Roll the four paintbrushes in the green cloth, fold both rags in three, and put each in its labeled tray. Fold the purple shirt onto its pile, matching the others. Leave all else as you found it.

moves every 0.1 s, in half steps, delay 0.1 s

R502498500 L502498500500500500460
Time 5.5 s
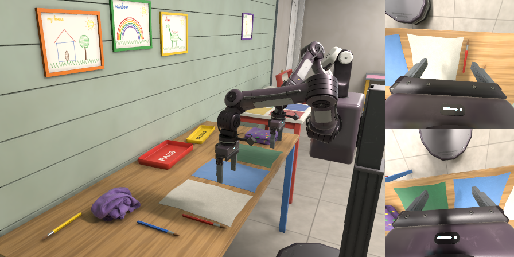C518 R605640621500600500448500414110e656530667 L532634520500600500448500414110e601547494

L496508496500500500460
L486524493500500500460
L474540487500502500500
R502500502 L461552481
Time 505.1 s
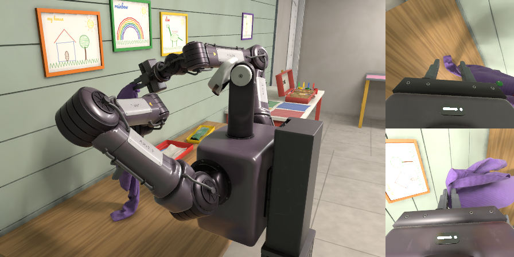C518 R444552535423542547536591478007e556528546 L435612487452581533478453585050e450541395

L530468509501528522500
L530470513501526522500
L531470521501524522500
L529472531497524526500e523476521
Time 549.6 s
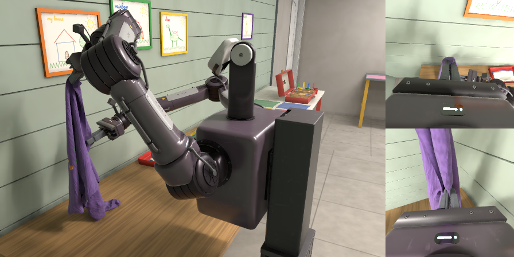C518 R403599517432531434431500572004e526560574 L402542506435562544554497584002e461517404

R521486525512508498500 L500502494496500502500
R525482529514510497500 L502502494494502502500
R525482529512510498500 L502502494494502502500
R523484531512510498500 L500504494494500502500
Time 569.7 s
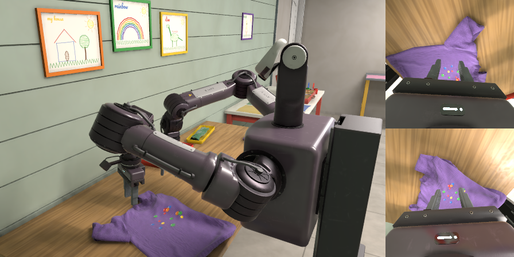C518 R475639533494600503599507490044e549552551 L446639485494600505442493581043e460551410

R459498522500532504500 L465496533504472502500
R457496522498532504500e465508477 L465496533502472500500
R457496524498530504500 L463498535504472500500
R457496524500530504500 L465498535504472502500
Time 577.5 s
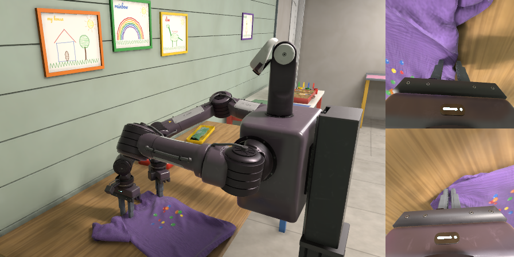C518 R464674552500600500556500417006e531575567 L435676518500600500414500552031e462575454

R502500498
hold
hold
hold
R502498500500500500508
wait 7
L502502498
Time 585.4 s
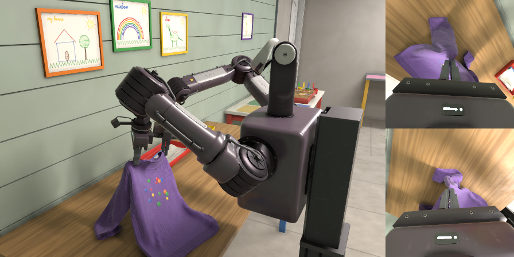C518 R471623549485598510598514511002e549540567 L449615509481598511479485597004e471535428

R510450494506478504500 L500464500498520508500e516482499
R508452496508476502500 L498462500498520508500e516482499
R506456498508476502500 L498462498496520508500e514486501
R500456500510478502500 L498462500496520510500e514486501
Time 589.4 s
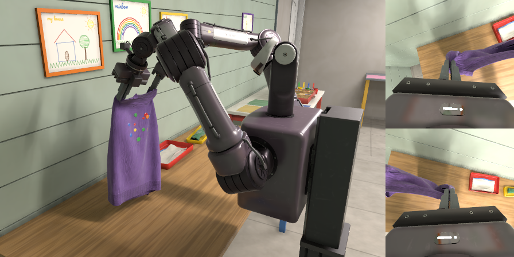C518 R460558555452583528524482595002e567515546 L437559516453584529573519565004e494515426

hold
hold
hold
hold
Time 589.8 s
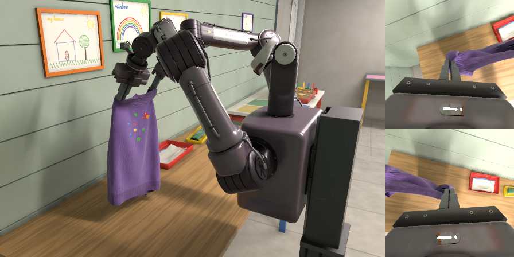C518 R460558555452583528524482595002e567515546 L437559516453584529573519565004e494515426

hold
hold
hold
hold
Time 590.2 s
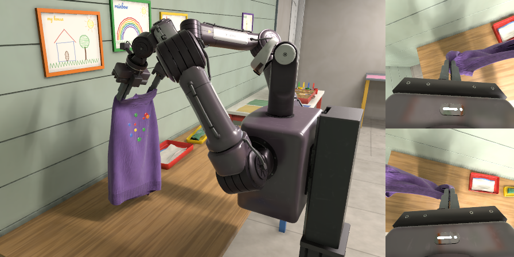C518 R460558555452583528524482595002e567515546 L437559516453584529573519565004e494515426

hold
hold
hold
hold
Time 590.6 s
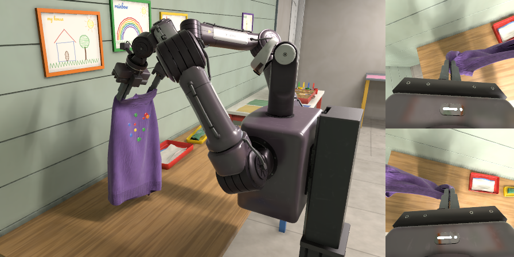C518 R460558555452583528524482595002e567515546 L437559516453584529573519565004e494515426

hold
R494508506 L490506502
R482516513 L478512511
R473528517502502498500 L471526517
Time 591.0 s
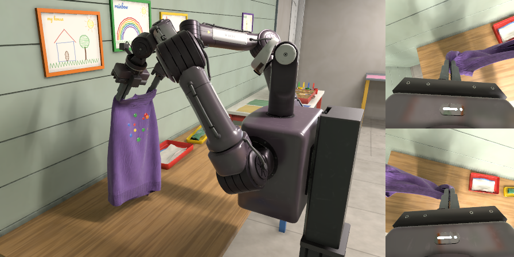C518 R459559556453583528524482595002e566515546 L435560517453583529573519565004e493516426

R471540517502502496500 L471538517498498498500
R482550511498500494500e463526521 L482548509496498496500
R500556504496500492500 L496554500496498494500
R514558497496502492500 L510556494496498492500
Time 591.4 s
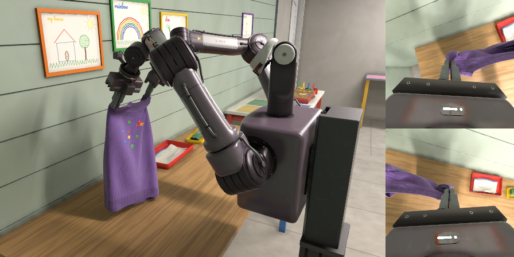C518 R453568559456585527523482596002e559519548 L430569521455585527573518565004e490518431

R520556491496502492500 L518554487496498492500
R526554487496500492500 L523552481496500494500
R531550483498500492500 L529550479496500494500
R535548481498500494500 L533546477496500492500
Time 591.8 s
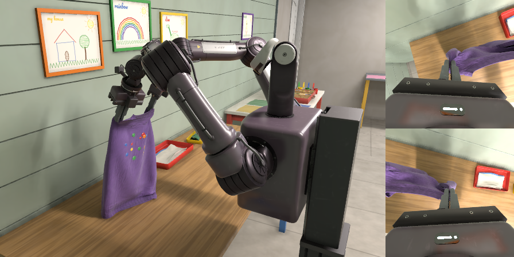C518 R457580557460589524522484596002e559522553 L434580518460588524574516565004e486521430

R539544479496500494500 L537544475496498494500
R541542478496502492500 L539542475496498494500
R541542478498502492500 L539540475496500494500
R541542476498500494500 L537540473496500494500e491504486
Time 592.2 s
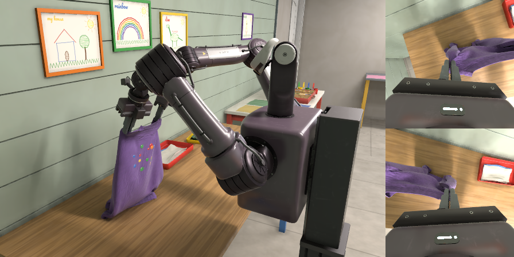C518 R464590552464591522522485596002e561523557 L441590514464591521575514565004e483522426

R541542476496500494500 L539542473496498494500e494504488
R541540478496500492500 L541542474496498494500
R543542478498500492500 L539540475496500494500
R543542476498502494500 L539540475496500494500
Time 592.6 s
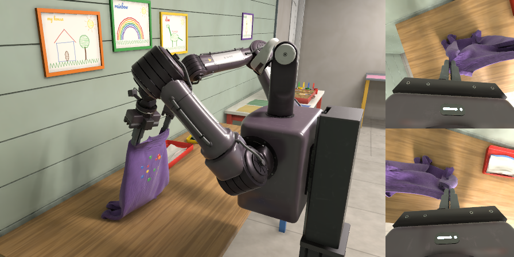C518 R472598547468593519521487597002e564525561 L449599509468593519575513564004e481523422

R541542476496502494500e504506510 L539542473496500494500
R541540476496500492500 L539542473496498494500
R541540476498500492500 L541540474496498494500
R543542476498500494500 L539540475496500494500
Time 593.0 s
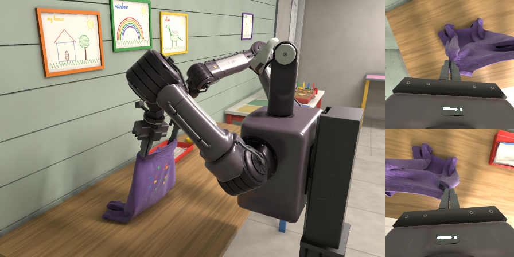C518 R481607542472595517521489597002e565527564 L458608504472594517576512564004e479525419

R543542478498500494500 L539540475496500494500
R541540476496500492500 L541540472496498494500e492508496
R541540476496500492500 L539540473496498494500e492508498
R543540476498502494500 L539540473496500494500e490510498
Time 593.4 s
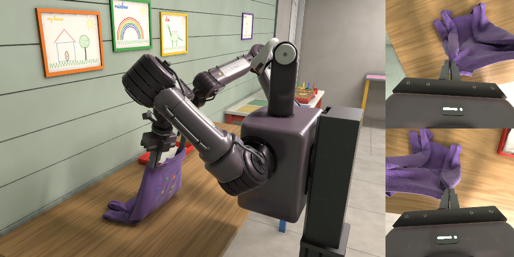C518 R489616538477596514520490597002e566529567 L466616499476596514576510564004e477527418

R541540478498502494500 L539540475496500494500e488512500
R539538479498500494500 L537538475496500494500e488512502
R535534481498500494500 L533534477496500494500e488510504
R529526485498500494500 L527526481e490508504
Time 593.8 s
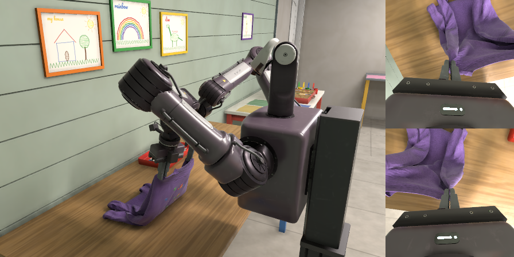C518 R497625533480597513520492598002e565532568 L473625495480597512577508563004e475530418

R524520489 L521520485498498496500e494508504
R516512493
L506504494
hold
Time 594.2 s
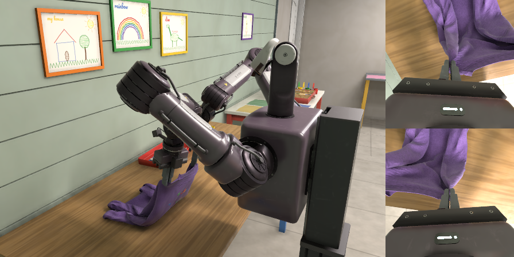C518 R500628531482598512520492598002e564533569 L477628493482598511577507564004e474531418

L502500496
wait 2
R502500500 L500500496
R498500502 L498500498 B498500500
R496500504 L496500500 B496500500
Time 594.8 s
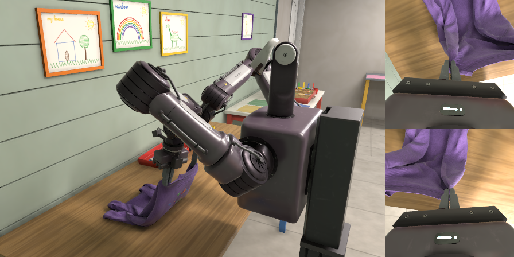C518 R500628531482598511520492598002e564533569 L477628493482598511577507564004e474531418

R496500506 L494500502 B494500500
R494500506 L492498502 B493500500
R490500508 L488498504 B491500500
R486500511 L484500507 B490500500
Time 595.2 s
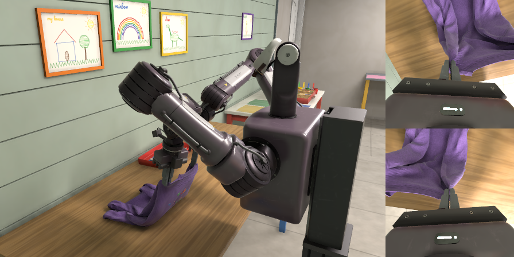C518 R500628531482598511520492598002e565533568 L477628493482598511577507564004e475531418

R484500511 L482502507 B489500500
R482500513 L480500509 B488500500
R481500515 L478500511 B487500500
R481500515 L478498511 B486500500
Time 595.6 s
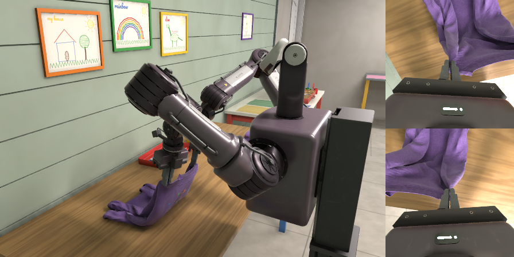C518 R500628531482598511520492598002e568534565 L476628493482598511577507564004e479532417

R479500515 L476498513 B485500500
R479500517e486500493 L476500513 B484500500
R477500517e486498493 L474500513 B484500500
R477498517 L474500513 B484500500
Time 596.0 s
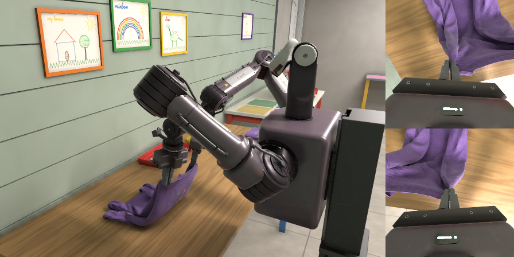C518 R500628531482598511520492598002e571534561 L477628493482598511577507564004e484533416

R477500517 L472500513 B484500500
R477502517 L472500513 B484500500
R477500517 L474500513 B484500500
R477500517 L476500513 B484500500
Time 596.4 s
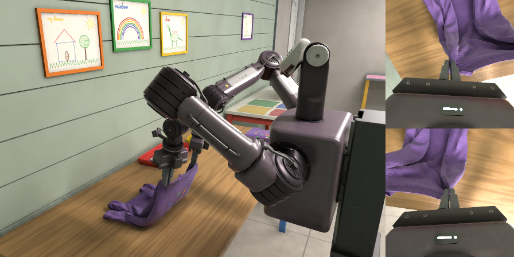C518 R500628531482598511520492598002e574535557 L476628493482598511577507564004e489534415

R479500515 L476498513e503500518 B485500500
R481500515 L478500511 B486500500
R483500515 L478500511 B487500500
R482500513 L480500511 B488500500
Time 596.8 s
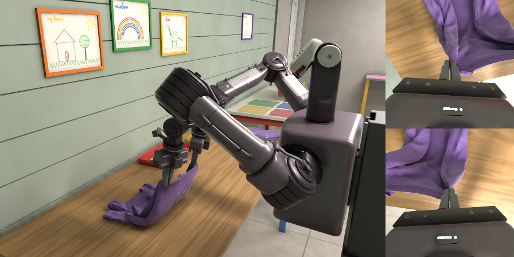C518 R500628531482598511520492598002e577536552 L477628493482598511577507564004e495534415

R484500513 L482500509 B489500501
R488500510 L486500507 B490500501
R490500508 L488500504 B492500500
R492500506 L490500502 B493500499
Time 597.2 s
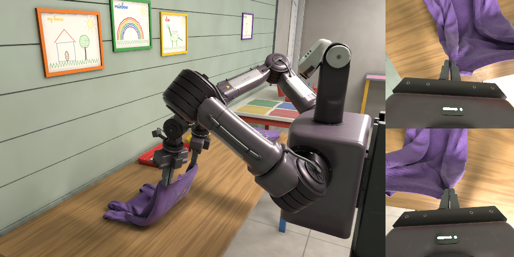C518 R500628531482598511520492598002e579536549 L477628493482598511577507564004e499535415

R494502506 L492500502 B495500500
R498500504 L496500500 B496500500
hold
R504500502
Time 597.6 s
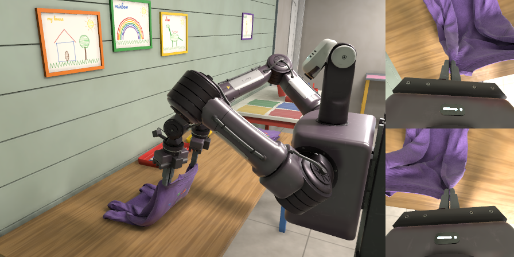C518 R500628531482598511520492598002e580537547 L477628493482598511577507564004e501535415

hold
hold
R504500500
hold
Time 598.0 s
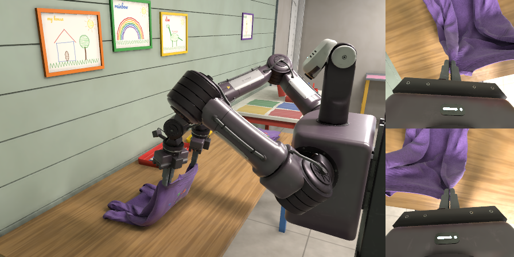C518 R500628531482598511520492598002e580537547 L477628493482598511577507564004e501535415

L502498496
hold
hold
R502498500500500500500 L502498498
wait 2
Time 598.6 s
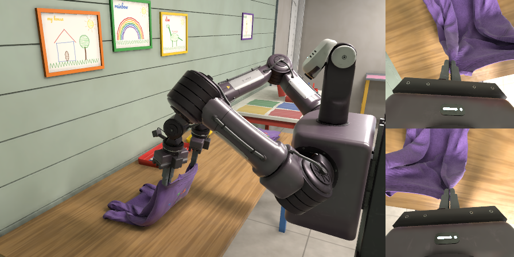C518 R500628531482598511520493598002e580537547 L477628493482598511577507564004e501535415

L502500498
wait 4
R514510493 L512508492
R522520487 L521520485
R529528483500502498500 L529528481500500498500
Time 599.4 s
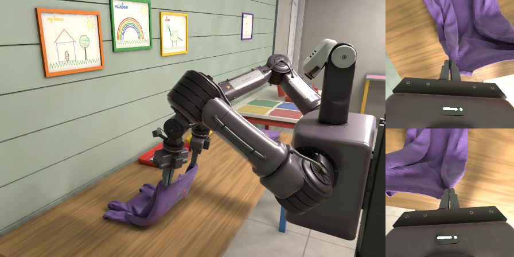C518 R500629530482598511520493598002e580537547 L477629493482598511577507564004e501535414

R535534481498502496500 L533532477498498498500
R537538479 L535536475498498498500
R537536479 L535538477
R539536479498502498500 L537536477498498498500
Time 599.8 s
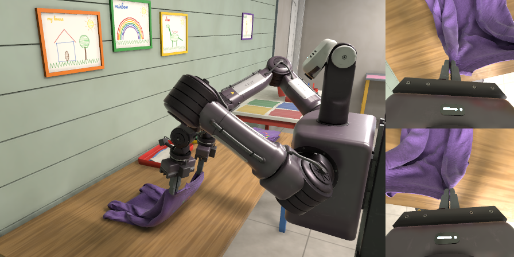C518 R506636526483598510520493598002e581539550 L484636489483598510576507564004e499537413

R539536479498502496500 L537536475498498496500
R537538479 L535536475
R537536477500502498500 L535536475498498498500
R537536477498502498500e492512504 L537536477498498498500e494512508
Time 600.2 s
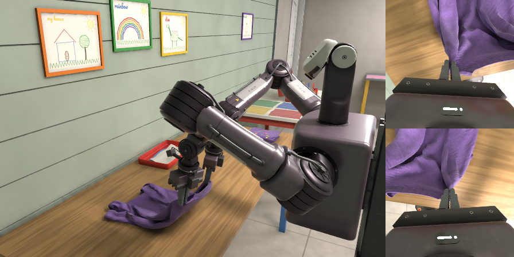C518 R514644522485598509521494598002e581542552 L491644484485598510576506564004e497540411

R537536479498502496500 L537536477498498498500e494512508
R539538479 L537538475e492514506
R539538479498502498500 L537538475498498498500
R539536477498502498500 L537536477498500496500
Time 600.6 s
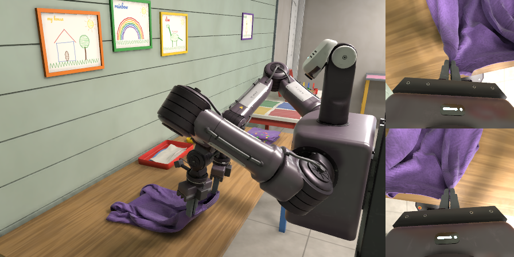C518 R521652517486599508522495597002e580545553 L498652480486599508576505565004e495543412

R539534477 L539534477
R541532476500502498500 L541532474500498498500
R541530474 L541530472500496500500
R543528474500502500500 L541528472
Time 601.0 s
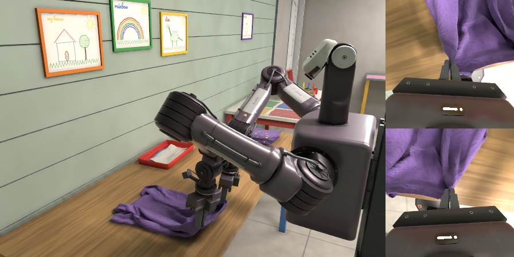C518 R529659513487599507523496597002e578549554 L506659475488599508576504565004e494546414

R543526474500504502500 L543526472500498502500
R543526474e484510495 L543524472502496502500e499510516
R543524474502502500500 L541522472
R543524476502502500500 L541524472500498500500
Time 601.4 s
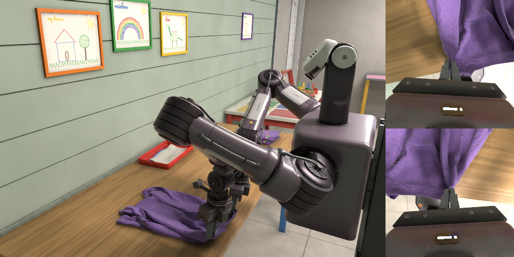C518 R537665507486599508525496597002e575552554 L515665470486599508574504567004e493549417

R541524476500502502500 L539524475500498502500
R539520479500502502500 L537520477500498502500
R535518479 L533518479500498502500
R527516483502502500500 L527514481
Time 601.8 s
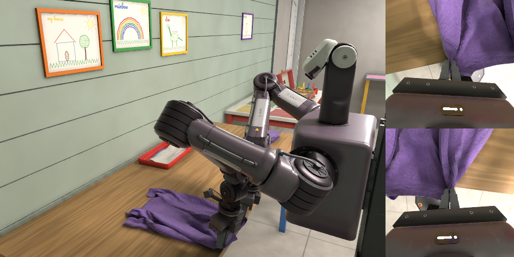C518 R546670503485599508527496596002e571555552 L523670465485599509573505569004e492553422

R522512487 L521510485500498500500
L512506492
R506500498500500500500
hold
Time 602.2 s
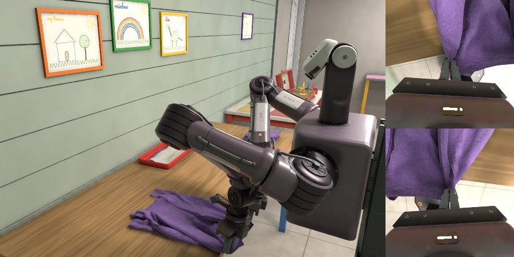C518 R550673500485598509528495596002e567558550 L528673462485598509572505570004e492555425

hold
hold
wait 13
R502500500500500500520 L502498498500500500518
L502500500
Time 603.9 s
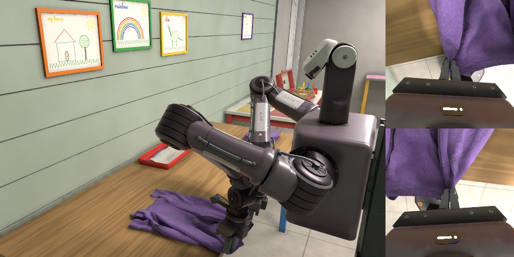C518 R550673500485598509528496596002e568558550 L528673462485599509572505570004e492555425

R500502500 L500502500
R500504500
R500504500 L500502500
hold
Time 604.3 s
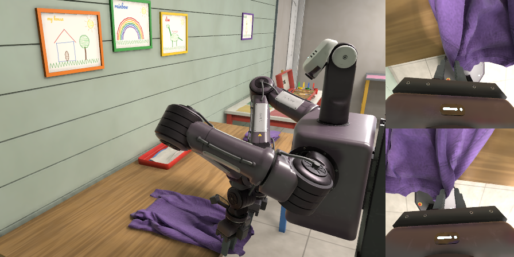C518 R550674500485598509528496596022e568558550 L527673462485599509572505570022e492556425

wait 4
R500498498
hold
hold
hold
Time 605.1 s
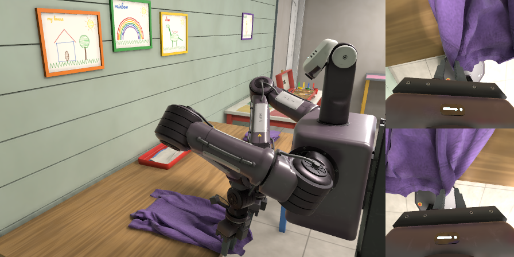C518 R550674500485598509528496596022e567558550 L527674462485599509572505570022e492556425

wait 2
R500482500500504500508 L500480500502498500508
R498462502498506498500 L498462500502494498500
R498454502498508498500 L498456500500492496500e505466468
R500456502498508498500 L498458500498492496500
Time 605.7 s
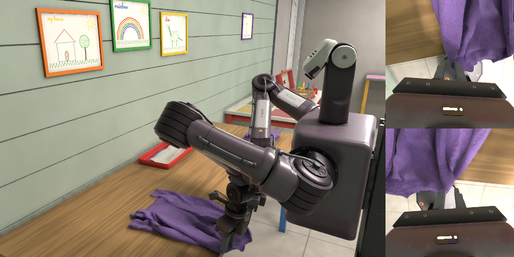C518 R549669501486599508531496595022e570556551 L527668462486599509570503572024e492553422

R496460504498508498500e528470509 L494458502498492498500
R494462506496508498500e532472509 L492462502500492498500
R490466510496516498500 L488466504500484496500
R488472512496526498500 L484472507500476496500
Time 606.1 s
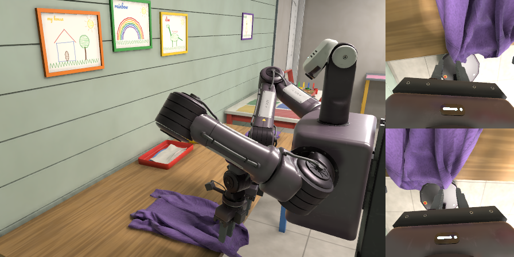C518 R548660502488599507538498593030e576549553 L525660463488599508565502576030e494547416

R485476517496528498500 L480476509500472496500
R483478519498528498500 L478478509502470496500
R483478519498530500500 L478478511502470496500
R485478517496530500500 L478478511500470496500
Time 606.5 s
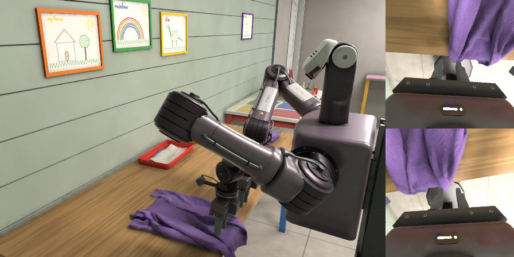C518 R545655506491599507557500582030e581547556 L520655465490599506547500589030e494545410

R483478517496528498500 L478478511500472496500
R483478519496528498500 L478478511502472496500e503494486
R483478519496530500500 L478478509502470496500
R485478519496530500500 L478478511500470496500
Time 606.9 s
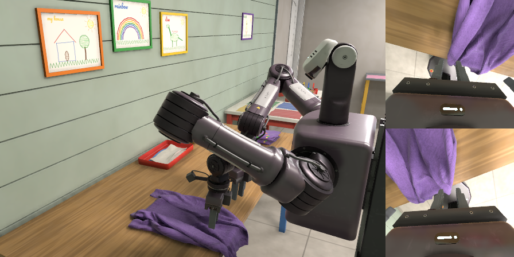C518 R540650510493600505574502568030e585547558 L515650468492600504526498597030e494544406

R483478517496528498500 L478478511500472496500
R483478517496528498500 L478478511502472496500
R483480519498530498500e504494500 L478480511502472496500
R481482519498530500500e502494498 L478482511500470498500
